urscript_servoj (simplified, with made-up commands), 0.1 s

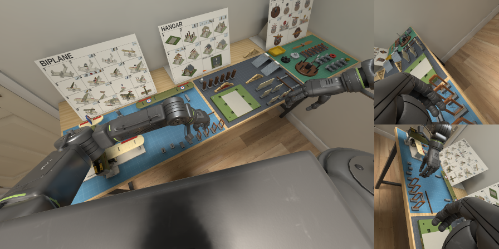R joints 72 114 -81 113 129 -66 -72, 301 -450 1045, 0 0 -100, 50 87 0, 50, tips 13 8 104, 20 70 105, 5 70 105, -8 34 55, -18 33 50. L joints 51 14 -79 111 45 -66 15, 355 -126 910, 0 0 -100, -26 97 0, 14, tips 13 -26 105, 20 -53 105, 5 -53 105, -8 -33 56, -18 -33 50. Torso joints 773. Base. Head -12 62. Camera 115 -17 1424, 46 -10 -88, -22 -98 0
right: servoj([1.2639, 1.9968, -1.4118, 1.9682, 2.2533, -1.1482, -1.2537])
right: rq_move(97)
right: set_thumb([0.013, 0.008, 0.104])
right: set_index([0.020, 0.070, 0.105])
right: set_middle([0.005, 0.070, 0.105])
right: set_ring([-0.008, 0.034, 0.055])
right: set_little([-0.018, 0.033, 0.050])
left: servoj([0.8853, 0.2531, -1.3807, 1.9295, 0.7824, -1.1536, 0.2536])
left: rq_move(210)
left: set_thumb([0.013, -0.026, 0.105])
left: set_index([0.020, -0.053, 0.105])
left: set_middle([0.005, -0.053, 0.105])
left: set_ring([-0.008, -0.033, 0.056])
left: set_little([-0.018, -0.033, 0.050])
set_torso([0.773])
set_base([0.000, 0.000, 0.0000])
set_head([-0.2172, 1.0778])

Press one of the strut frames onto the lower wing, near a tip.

right: rq_move(96)
right: set_index([0.019, 0.071, 0.105])
left: servoj([0.8760, 0.2522, -1.3864, 1.9181, 0.7743, -1.1402, 0.2481])
left: rq_move(209)
left: set_thumb([0.013, -0.025, 0.105])
left: set_ring([-0.009, -0.033, 0.056])
left: set_little([-0.018, -0.033, 0.051])
set_base([0.000, 0.000, 0.0002])
